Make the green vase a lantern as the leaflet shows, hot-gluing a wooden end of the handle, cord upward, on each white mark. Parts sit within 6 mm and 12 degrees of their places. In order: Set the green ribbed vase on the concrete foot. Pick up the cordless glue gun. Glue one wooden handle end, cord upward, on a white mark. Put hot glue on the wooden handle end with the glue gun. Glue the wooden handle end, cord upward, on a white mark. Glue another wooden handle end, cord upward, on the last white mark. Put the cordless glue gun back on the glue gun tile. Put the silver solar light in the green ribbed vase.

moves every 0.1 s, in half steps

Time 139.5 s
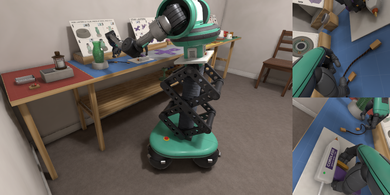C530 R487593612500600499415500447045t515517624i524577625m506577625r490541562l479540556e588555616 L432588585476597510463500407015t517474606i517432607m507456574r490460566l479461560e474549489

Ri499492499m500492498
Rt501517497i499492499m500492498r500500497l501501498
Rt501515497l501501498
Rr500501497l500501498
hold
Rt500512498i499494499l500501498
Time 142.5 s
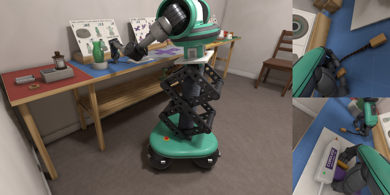C530 R487593612500600499415500447049t516515624i524578625m506579625r490541562l478540556e588555616 L429601586475597504488501401014t517473606i517433607m507456574r490460566l479461560e478554488

Li500504501
Lt500498500i500505500
hold
Lt500498500i500505500
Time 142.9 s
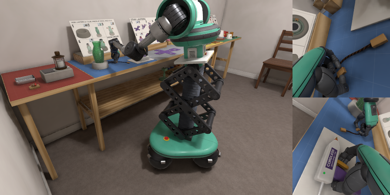C530 R487593612500600499415500447049t516515624i524578625m506579625r490541562l478540556e588555616 L429601586474597504488501401008t517469606i518437608m507456574r490460566l479461560e478554488

Lt500498500i500505500
Lt500498500
Lt500497500i500505500
Lt500500499i500502499
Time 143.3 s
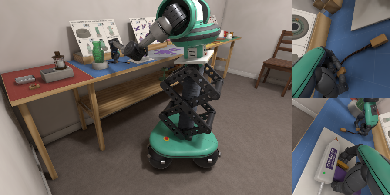C530 R487593612500600499415500447049t516515624i524578625m506579625r490541562l478540556e588555616 L429601586474597504488501401004t517467607i518439608m507456574r490460566l479461560e478554488

Lt501497498i501504498m500500498r500499498l500499498
Lt501496498i501505498m500500497r501500497l501500497
Lm500500497
Lm500500497r500500497l501499497
